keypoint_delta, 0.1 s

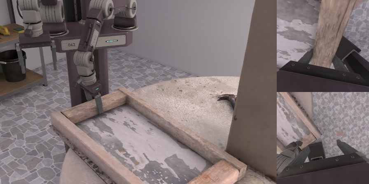R -387 541 1149, 0 100 0, -95 0 -30, 110. L -188 791 1261, 13 99 11, -64 0 77, 71. Camera 1560, 1 49 87, 100 -2 0

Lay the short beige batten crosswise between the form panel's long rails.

R500500500 L499507499506500493493500508
